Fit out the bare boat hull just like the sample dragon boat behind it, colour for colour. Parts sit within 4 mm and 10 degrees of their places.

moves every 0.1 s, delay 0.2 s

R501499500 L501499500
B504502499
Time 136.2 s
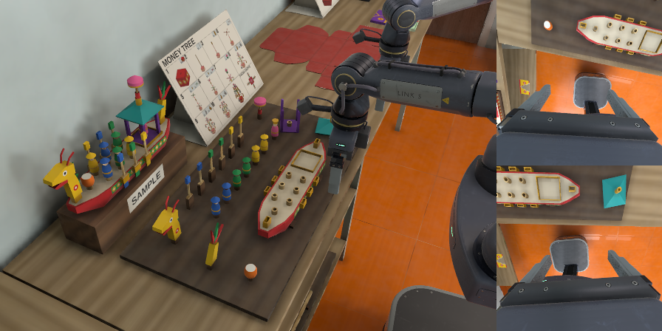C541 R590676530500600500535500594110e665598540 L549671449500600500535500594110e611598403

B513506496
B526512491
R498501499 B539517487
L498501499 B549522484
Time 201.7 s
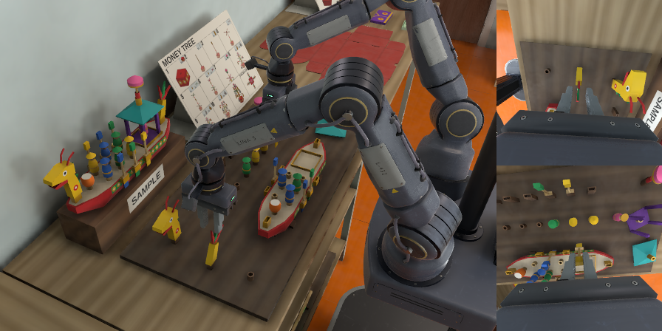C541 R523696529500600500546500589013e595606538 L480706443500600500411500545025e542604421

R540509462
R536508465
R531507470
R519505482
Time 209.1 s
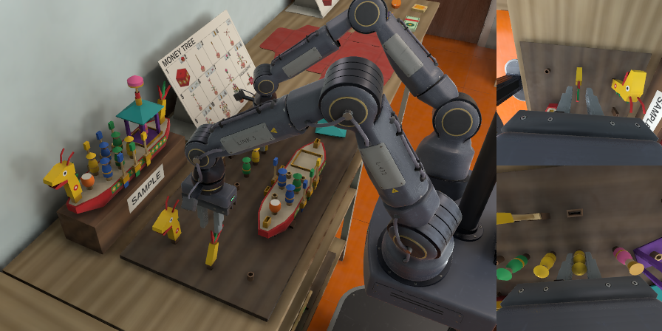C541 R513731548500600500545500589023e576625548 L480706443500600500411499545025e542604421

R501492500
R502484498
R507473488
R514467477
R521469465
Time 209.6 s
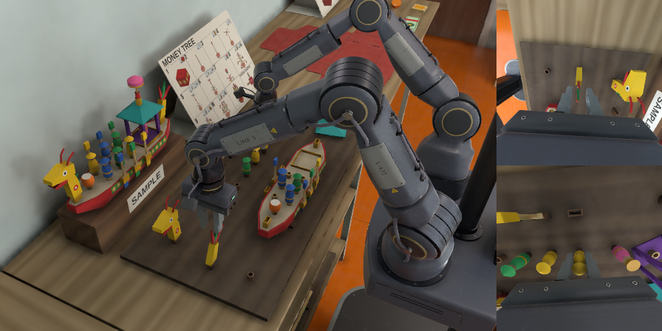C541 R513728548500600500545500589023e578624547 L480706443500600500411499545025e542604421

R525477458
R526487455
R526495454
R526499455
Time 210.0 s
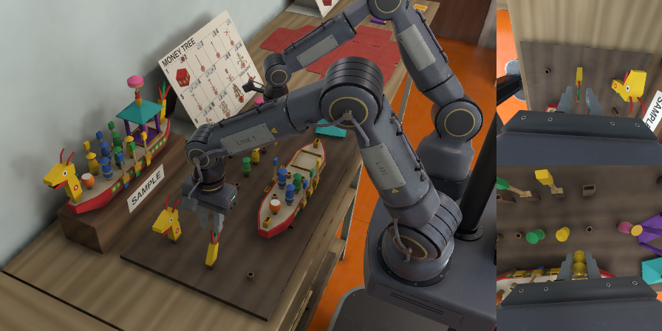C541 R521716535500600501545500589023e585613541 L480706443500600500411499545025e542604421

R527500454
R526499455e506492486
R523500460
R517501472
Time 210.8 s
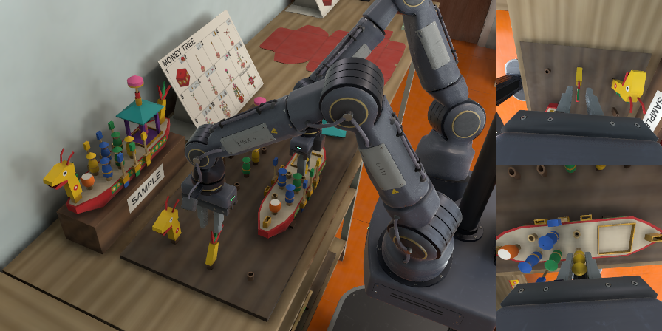C541 R538716503500600500545500589023e591605529 L480706443500600500411499545025e542604421

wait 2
R501500501
R501502501
R501503500
R501503500
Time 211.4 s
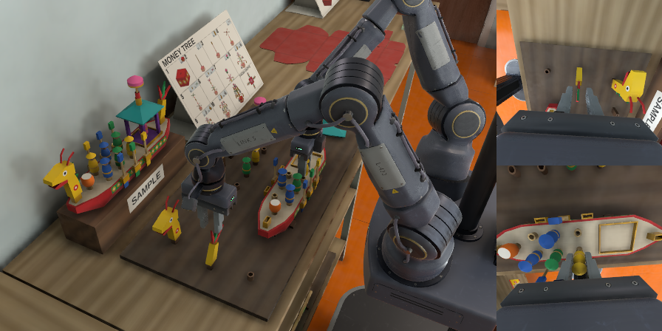C541 R538716503500600500545500589023e590605529 L480706443500600500411499545025e542604421

R501503500
R501504500
R501504500
R501504500
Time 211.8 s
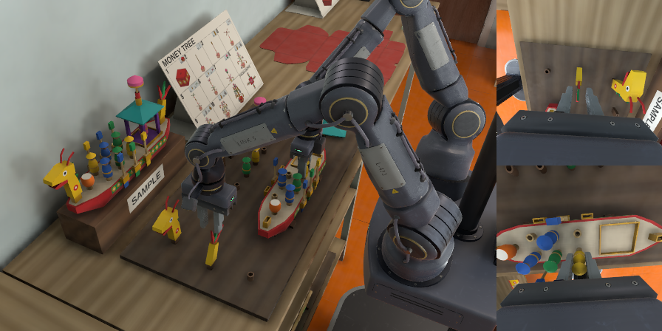C541 R538718503500600500545500589023e590606529 L480706443500600500411499545025e542604421

R501503500
R501503500
R501502500
R501501500
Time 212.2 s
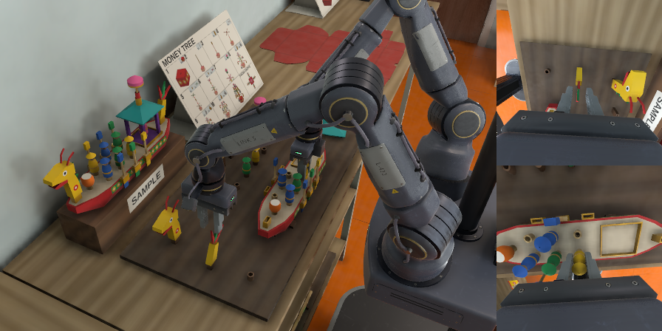C541 R538719503500600500545500589023e588606528 L480706443500600500411499545025e542604421

hold
hold
R501500500499500500510
R501500500499500500509
hold
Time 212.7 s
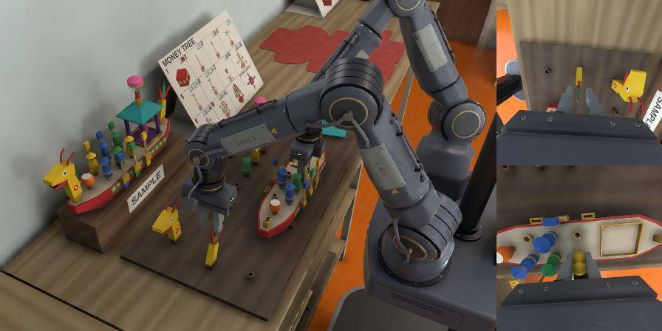C541 R538720502500600500545500589023e588606528 L480706443500600500411499545025e542604421

R501499500
hold
hold
R501496500
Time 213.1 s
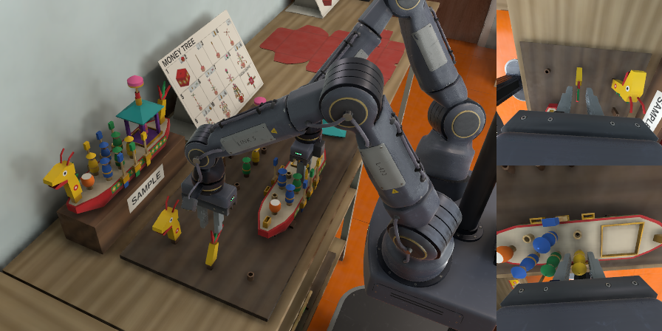C541 R538720503500600499545500589032e588607529 L480706443500600500411499545025e542604421

R501490500
R501481500
R501473500
R500471501
R498476503
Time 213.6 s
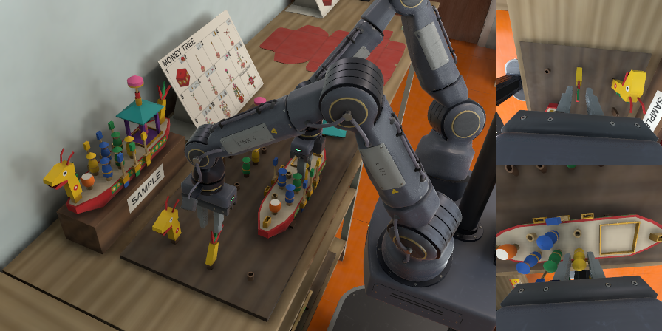C541 R538716503500600499545501589032e590605529 L480706443500600500411499545025e542604421

R492484510
R483494518
R474503527
R467509534
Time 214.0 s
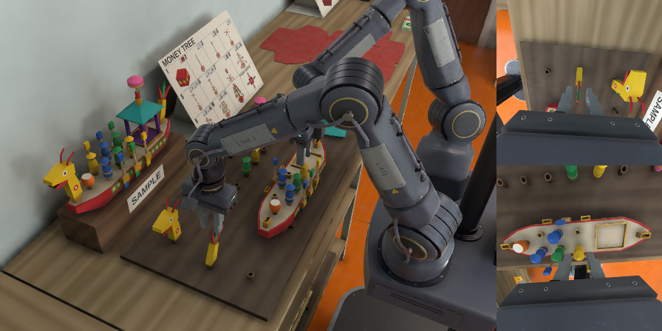C541 R537706504500600499545501589032e596603530 L480706443500600500411499545025e542604421

R464513538
R462516540
R464517538501500501500
R467516534
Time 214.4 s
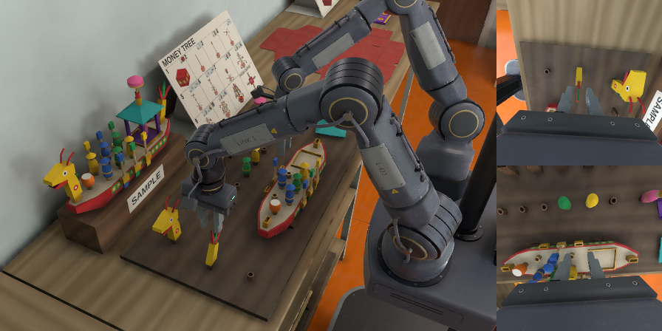C541 R523709518501600499545501589032e588609535 L480706443500600500411499545025e542604421

R474513527
R482510519
R491505510
R497501504
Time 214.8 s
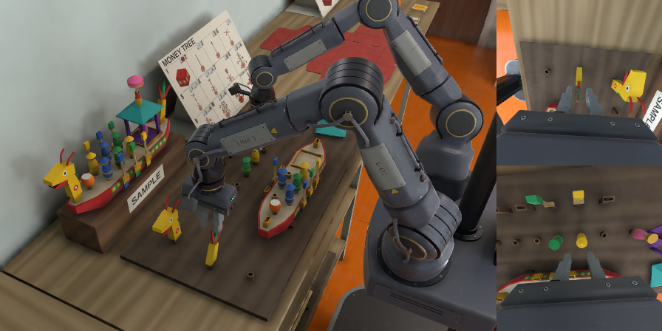C541 R509716532500600500545500589032e577619539 L480706443500600500411499545025e542604421

hold
hold
hold
hold
R501509500
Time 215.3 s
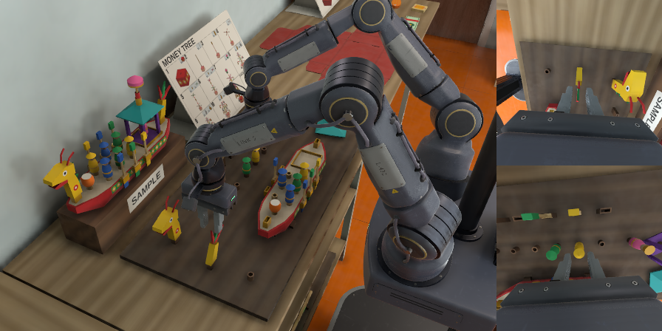C541 R507718535500600500545500589032e576621540 L480706443500600500411499545025e542604421

R501519500
R501526500
R501527500
R501522500
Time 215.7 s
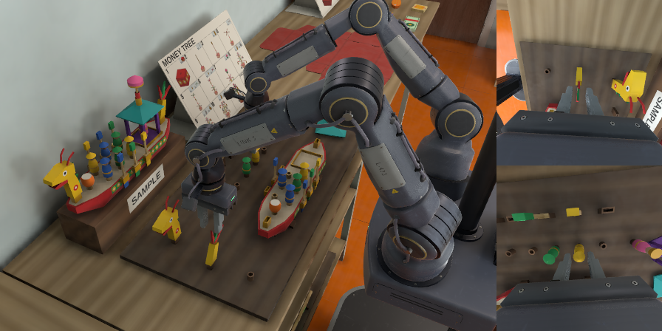C541 R507723535500600500545500589032e574623540 L480706443500600500411499545025e542604421

R501513500
R501505500
hold
hold
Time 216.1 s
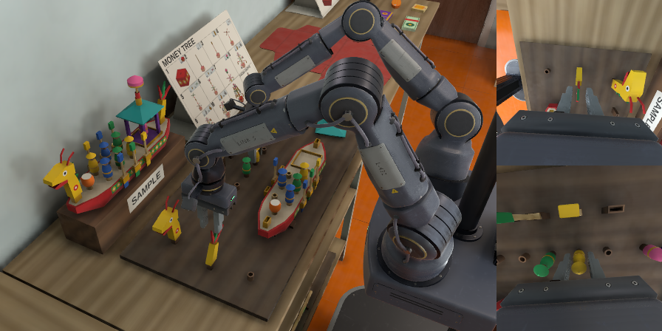C541 R507731535500600500545500589032e571627540 L480706443500600500411499545025e542604421

R501499499500501500488
hold
hold
hold
R501498500
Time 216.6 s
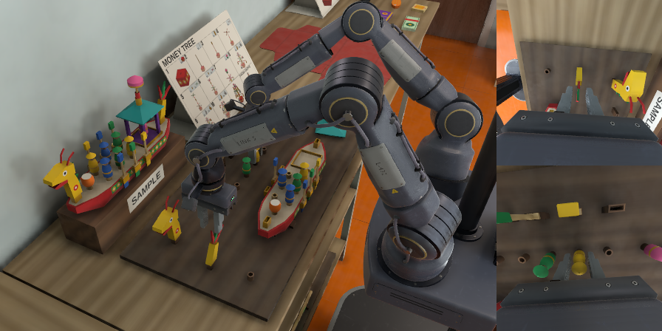C541 R507731535500600500545500589026e571627540 L480706443500600500411499545025e542604421

R501492500
R501484499500500500496
R502475493e509490501
R504468485e511485497
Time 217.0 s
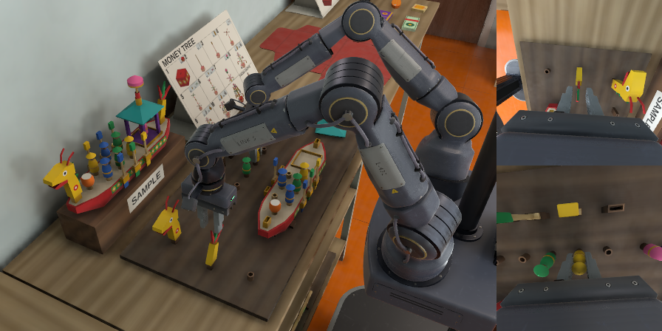C541 R507730535500600500546500589023e571626540 L480706443500600500411499545025e542604421

R508464473
R511464463
R512465458
R511467457
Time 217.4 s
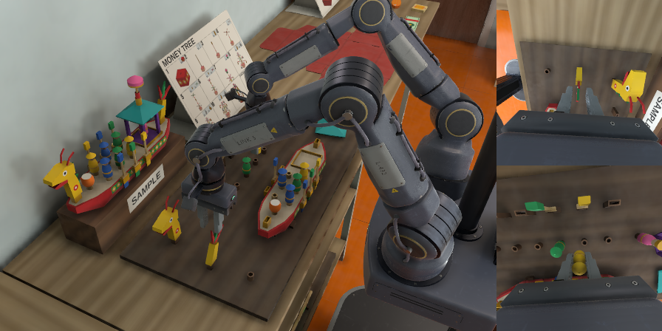C541 R508718529500600500546500589022e576620538 L480706443500600500411499545025e542604421

R511474455
R512484456
R512494457
R512501458
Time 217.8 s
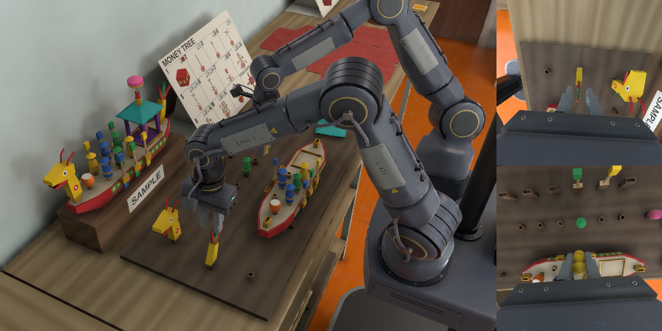C541 R512705510500600500545500589022e580612530 L480706443500600500411499545025e542604421

R511509459
R510516463
R507522476
R503525489
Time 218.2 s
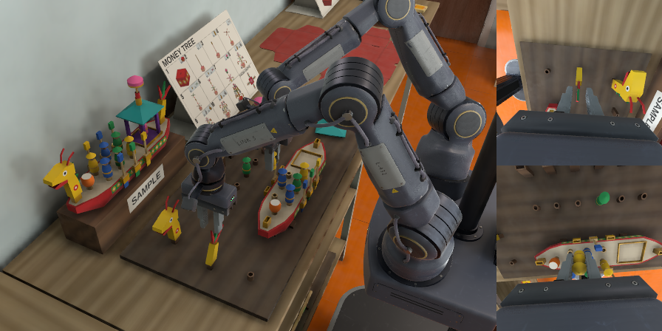C541 R516705493500600500546500589022e580610522 L480706443500600500411499545025e542604421

R502521497
R501512500
R501505501
hold
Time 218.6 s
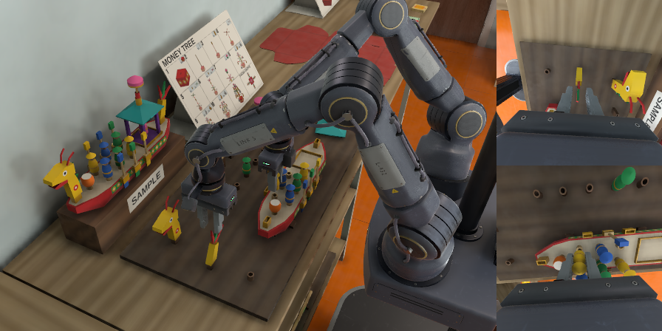C541 R518714486500600500546500589022e576613517 L480706443500600500411499545025e542604421

hold
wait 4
R502501500
R502502500499499501500
R502503500
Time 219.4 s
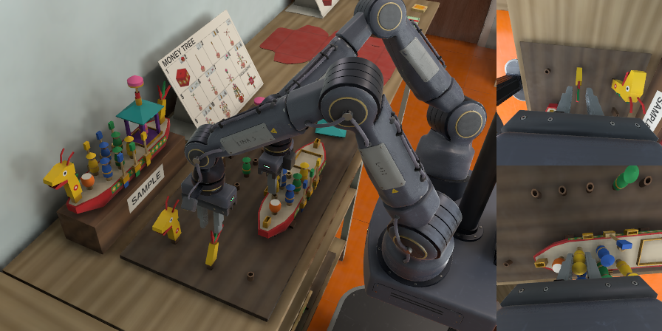C541 R518716486500600500546500589022e575613517 L480706443500600500411499545025e542604421

R501503501
R501504500
R501504500
R501503500
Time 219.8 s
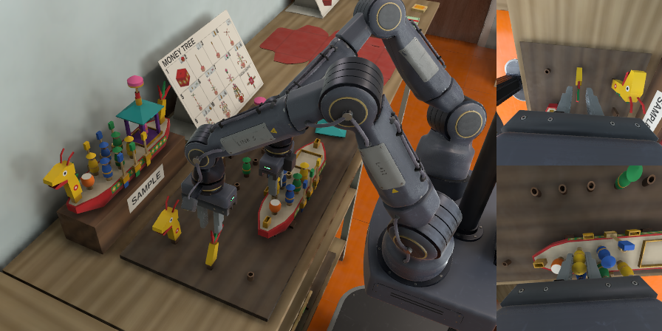C541 R518718486500600499545501589022e575614518 L480706443500600500411499545025e542604421

R501503501
R501503501
R501503500
R501502500
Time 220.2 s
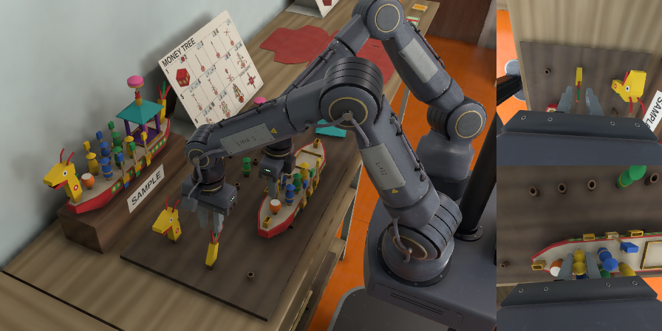C541 R518719486500600499545501589022e574614517 L480706443500600500411499545025e542604421

hold
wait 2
R501499500500500500510
R501499500500500500509
hold
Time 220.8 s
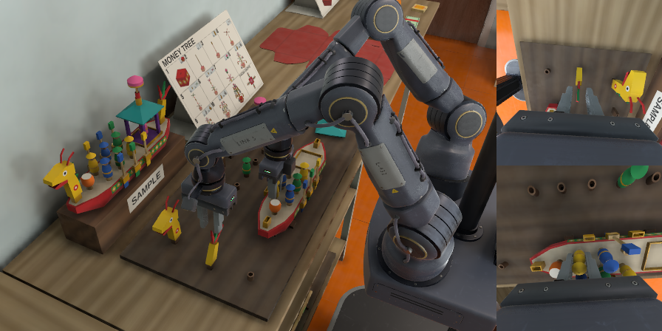C541 R518720486499600499545501589022e573615517 L480706443500600500411499545025e542604421

hold
R501495500
R501487500
R502475501
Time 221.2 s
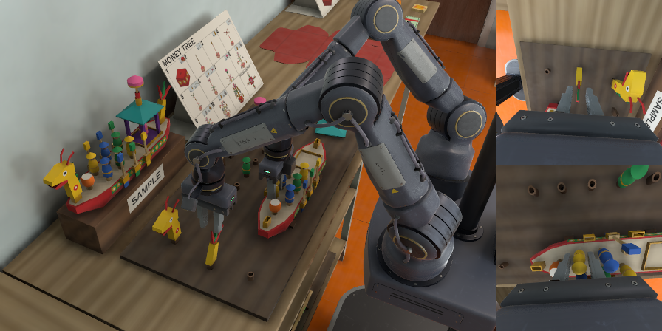C541 R518720486500600499545501589031e573615517 L480706443500600500411499545025e542604421

R502465501
R498465506
R492474516
R486487529
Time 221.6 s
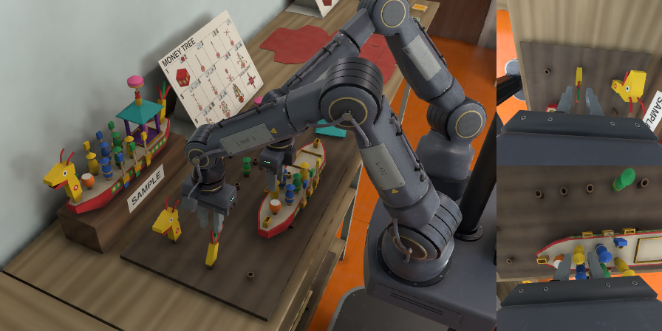C541 R518711486499600499545501589031e578611518 L480706443500600500411499545025e542604421

R482499538
R479509544
R479518544
R479523543501500500500e483522519
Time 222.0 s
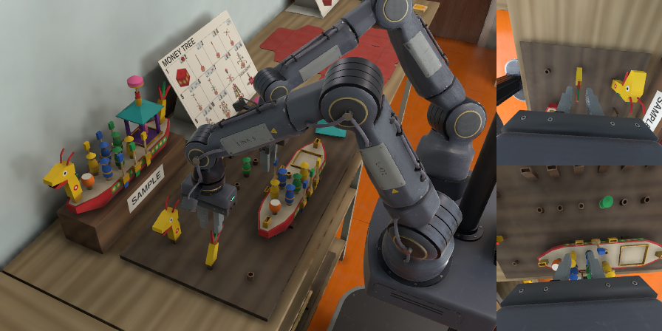C541 R513704497500600499545501589031e579611523 L480706443500600500411499545025e542604421

R479525543
R483521535
R489515525
R495507511
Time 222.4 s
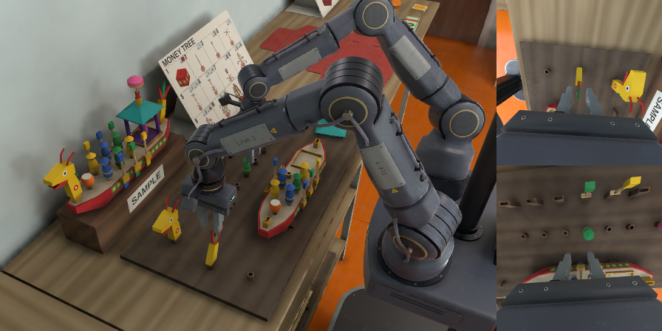C541 R503713515500600500545500589031e572620531 L480706443500600500411499545025e542604421

R498502504
hold
hold
hold
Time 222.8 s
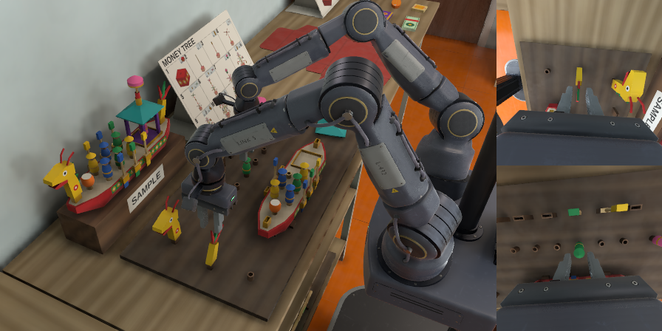C541 R500718522500600500545500589031e570624533 L480706443500600500411499545025e542604421

hold
R501509500
R501519500
R502527500
R501526500
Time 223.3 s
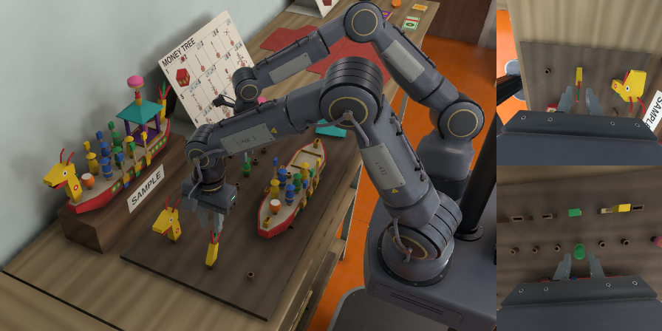C541 R500720522500600500545500589031e569624533 L480706443500600500411499545025e542604421

R501521500
R501513500
R501506500
hold
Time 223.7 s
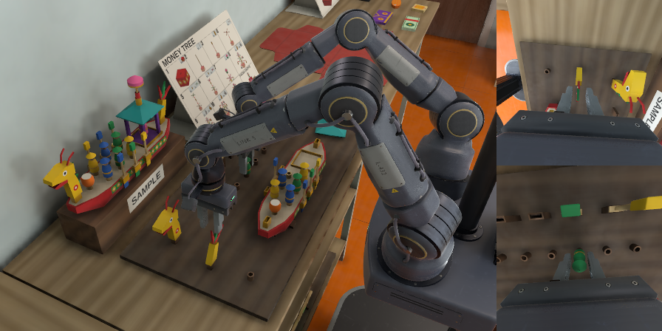C541 R500730521500600500545500589031e566629533 L480706443500600500411499545025e542604421

hold
R501499500500501500488
hold
hold
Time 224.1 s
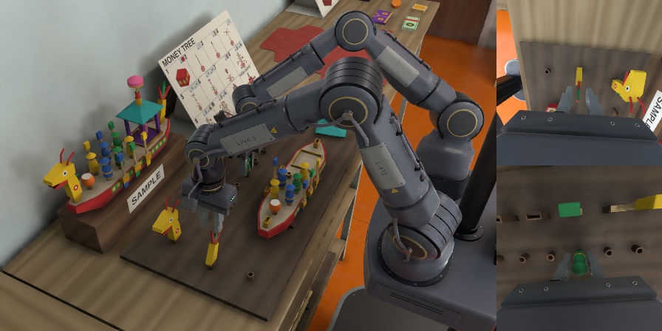C541 R500731522500600500545500589031e565630533 L480706443500600500411499545025e542604421

hold
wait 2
R501498500
R501492501
R502485500
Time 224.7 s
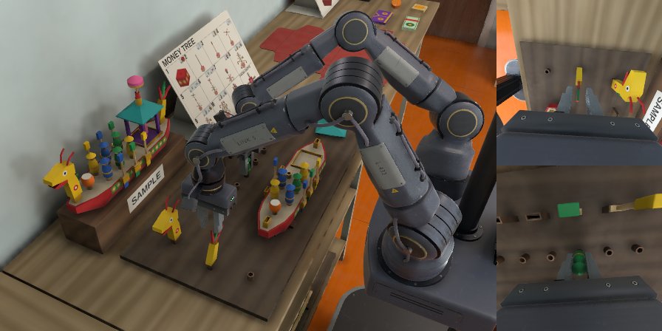C541 R500731521500600500545500589023e565630533 L480706443500600500411499545025e542604421

R506476497
R513468494
R522464491
R529462487
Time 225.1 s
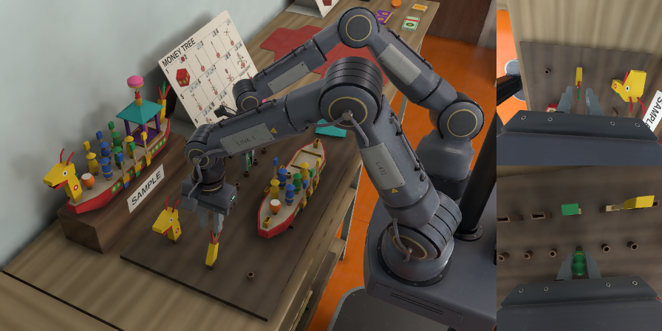C541 R501726521500600500545500589023e567627533 L480706443500600500411499545025e542604421

R533463484
R535465484
R536474484
R535485484
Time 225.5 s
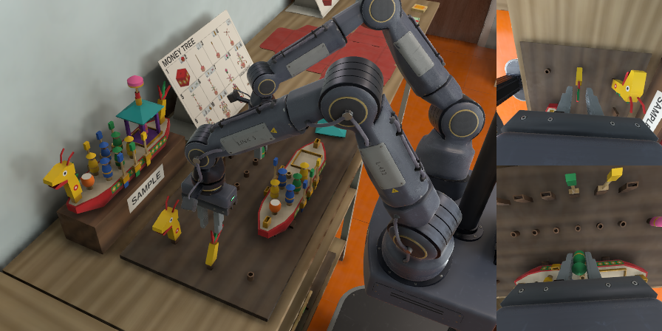C541 R511710516499600500545500589023e579614532 L480706443500600500411500545025e542604421

R530503486
R524518489
R515525493
R508526496e490508502
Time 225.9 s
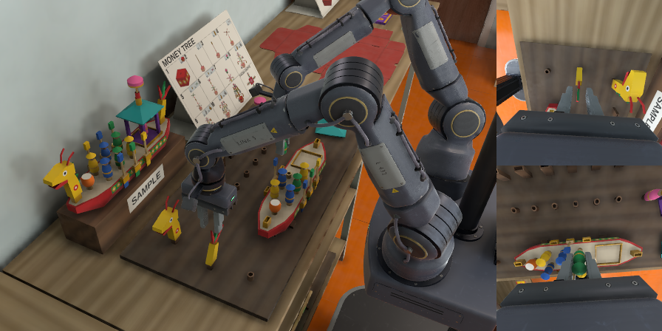C541 R525704509500600500546500589023e590606530 L480706443500600500411499545025e542604421

R503520499
R501512500
R501505500 L501499500
hold
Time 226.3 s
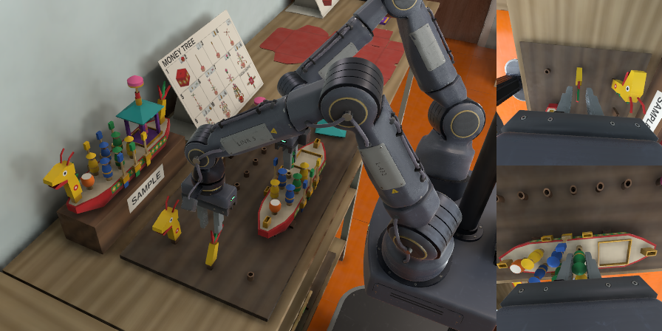C541 R529715507500600500545500589023e587608531 L480706443500600500411500545025e542604421

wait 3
R501500500
R501502501
R501503501
R501504500
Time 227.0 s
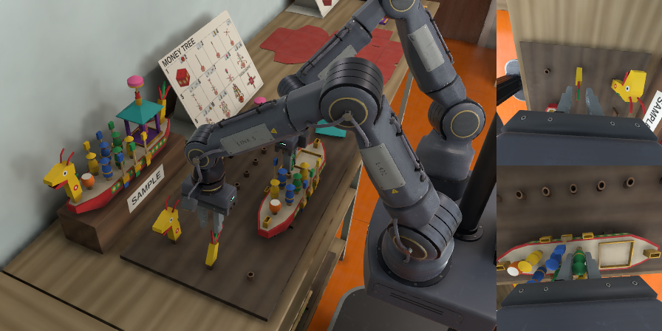C541 R529716507500600500546500589023e586608530 L480706443500600500411499545025e542604421

R502504500
R502503500
R501503500
R501504500
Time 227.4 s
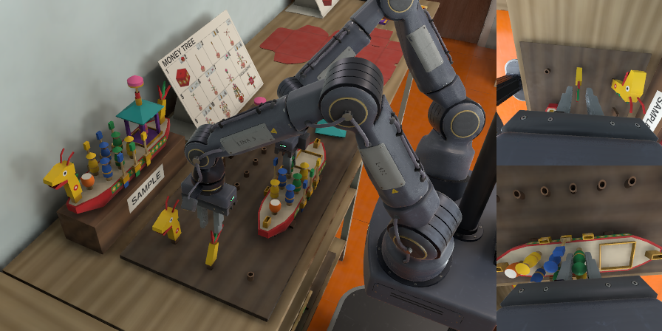C541 R529718507500600500545500589023e585609530 L480706443500600500411499545025e542604421

R501504500
R501503500
R501502500
hold
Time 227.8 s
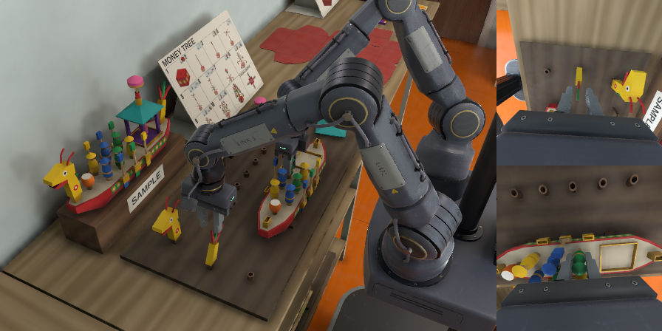C541 R529720507500600500545500589023e584610530 L480706443500600500411499545025e542604421

hold
hold
R501499500500499500510
R501499500500499500509
hold
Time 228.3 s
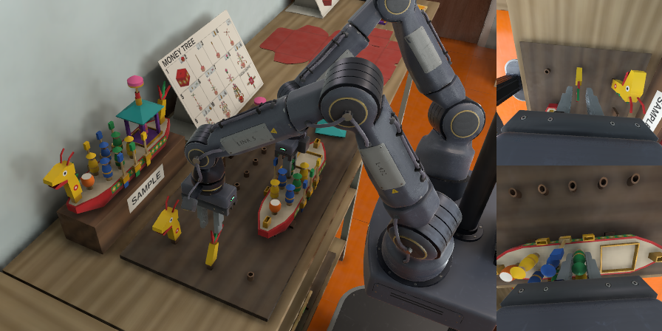C541 R529720507500600500545500589023e584610530 L480706443500600500411499545025e542604421

hold
hold
hold
R501496500
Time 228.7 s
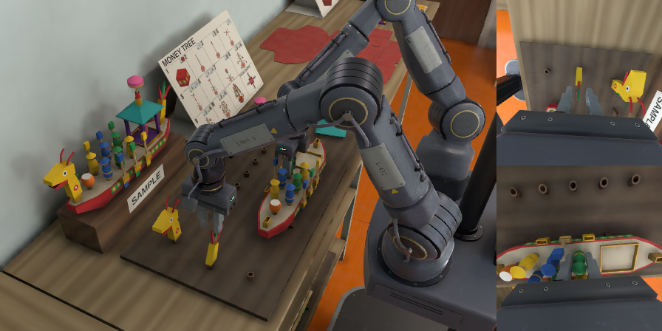C541 R529720507500600500545500589032e584610530 L480706443500600500411499545025e542604421

R501489500
R501477500
R501466501
R496464505
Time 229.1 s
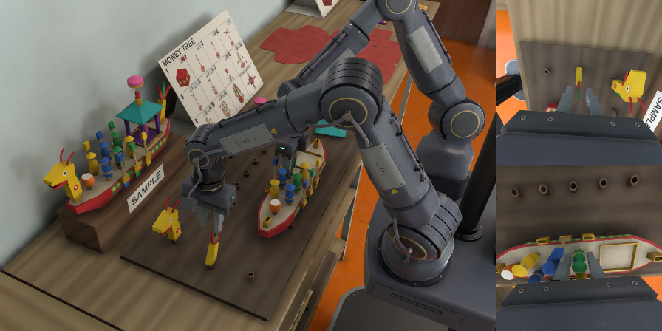C541 R529718507500600500545500589032e585609530 L480706443500600500411499545025e542604421

R487472512
R477483521500500500495
R468494529
R462499534500500500491
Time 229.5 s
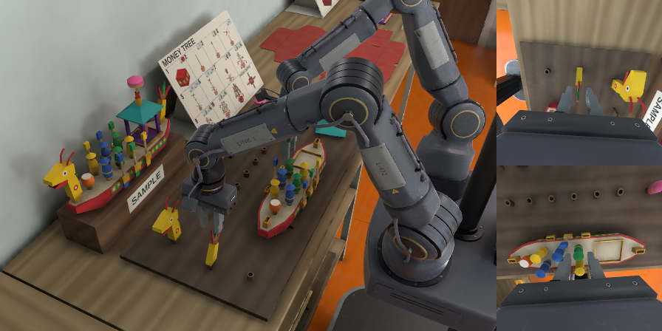C541 R526705510500600500545500589032e590606531 L480706443500600500411499545025e542604421

R461502536
R460503537
R461506536
R461508535
